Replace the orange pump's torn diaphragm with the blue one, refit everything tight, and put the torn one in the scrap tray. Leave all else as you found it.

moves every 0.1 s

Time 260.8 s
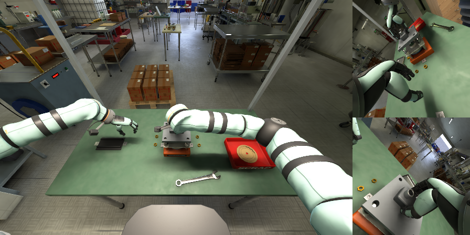C547 R503612336500600500500500600030t513517604i518560605m503561605e577576303 L445620337500600500406500467039t512486604i518435605m504435605e380565273 E500542

hold
hold
hold
R502497498 L502498499
L503498499
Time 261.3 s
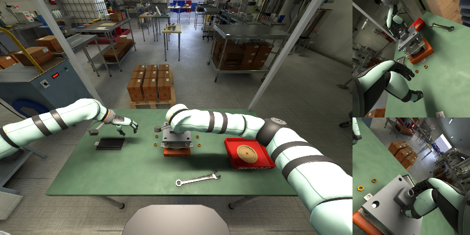C547 R503612336500600500500500600030t512517604i518560605m503561605e577576303 L445620337500600500406500467039t512486604i518435605m504435605e380565273 E500542

hold
hold
hold
R502500500
R502503501
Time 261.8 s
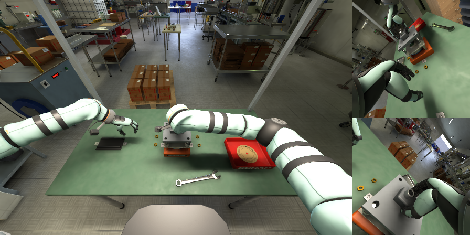C547 R503613336500600500500500600030t512517604i518560605m503561605e578576303 L445620337500600500406500467039t512486604i518435605m504435605e380565274 E500542

R502504500
R501504499
hold
hold
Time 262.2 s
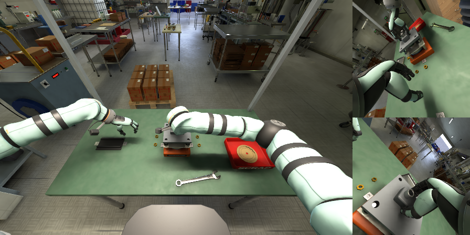C547 R503615336500600500500500600030t512517604i518560605m503561605e578578302 L445620337500600500406500467039t512486604i518435605m504435605e380565274 E500542

hold
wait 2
R501505499
R501512499
R501511498
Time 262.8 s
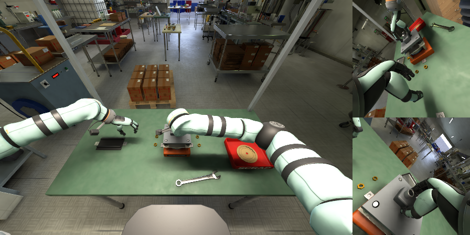C547 R503618336500600500500500600030t512517604i518560605m503561605e578579302 L445620337500600500406500467039t512486604i518435605m504435605e380565274 E500542

R501506499
R501502499
hold
hold
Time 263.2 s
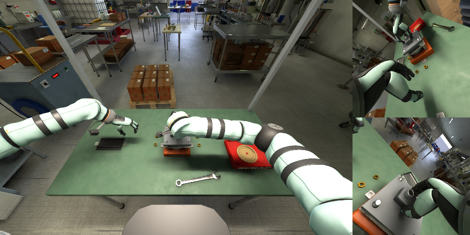C547 R503620336500600500500500600031t512517604i518560605m503561605e578581301 L445620337500600500406500467039t512486604i518435605m504435605e380565274 E500542

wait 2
R502499499t501512498i500492499m500496499
Rt500501500i500499500m500499500
Rt500499500i500501500m500501500
R501499499t500499500i500502500m500502500
Rt500498500i500502500m500502500
R501497499t500498500i500503500m500503500
R501486499t500493500i500507500m500506500
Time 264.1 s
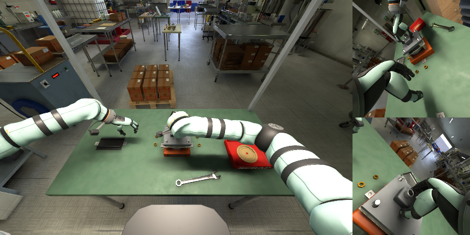C547 R504620336500600500500500600038t512514605i518564605m503564606e578581301 L445620337500600500406500467039t512486604i518435605m504435605e380565274 E500542

R502474499500498500500t500495500i500505500
R509469498500491500500
R519470498500481500500i500501500
R531481499499469500500
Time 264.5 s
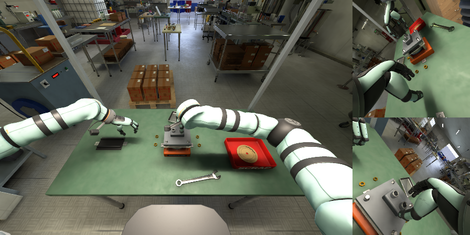C547 R509608336500600500479500598047t512509605i518568605m503569606e585575301 L445620337500600500406500467039t512486604i518435605m504435605e381565274 E500542

R539494499499459500500
R542499499499455500500
R543499499500455500500
R541500499500455501500
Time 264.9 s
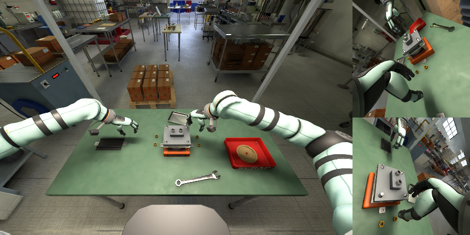C547 R527607336501600500422501563047t512509605i518569605m503569606e607573289 L445620337500600500406500467039t512486604i518435605m504435605e380565274 E500542

R536502500499458501500e520501482
R523510500500475501500
R509516499500491500500
R503511499
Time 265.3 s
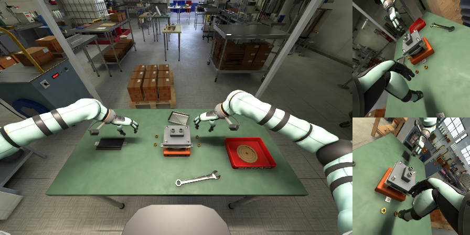C547 R535612336500600500406500535047t512509605i518569605m503569606e613576283 L445620337500600500406500467039t512486604i518435605m504435605e380565274 E500542

hold
hold
R500499499
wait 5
R499499499
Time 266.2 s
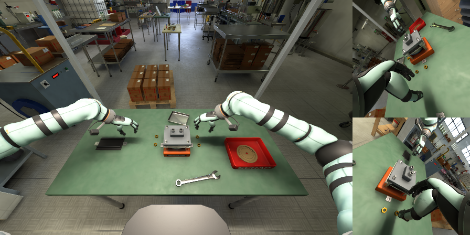C547 R535612336500600500406500535047t512509605i518569605m503569606e613576283 L445620337500600500406500467039t512486604i518435605m504435605e380565274 E500542

hold
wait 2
Lt500501501i499499501m500501500
Lt500506501i498493502m500509496
Lt500514501i497484501m500522483
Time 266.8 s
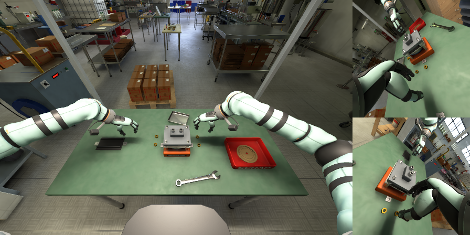C547 R535613336500600500406500535047t512509605i518569605m503569606e613576283 L445620337500600500406500467041t512488605i517433606m504437605e380565274 E500542

Lt500520499i496480498m501526466
Lt500518498i496484497m502517467
Lm501507478
Lm500502489
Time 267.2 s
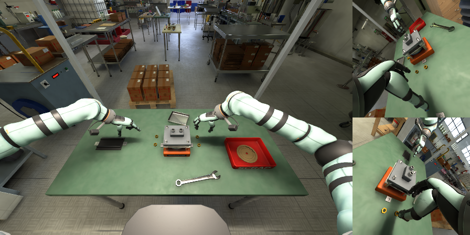C547 R535613336500600500406500535047t512509605i518569605m503569606e613576283 L445620337500600500406500467059t512509604i513412604m505463568e380565274 E500542

hold
Lm500500497
Ri500502500
Rt500496501i499506501m500491496
Rt500489500i497513500m501478484
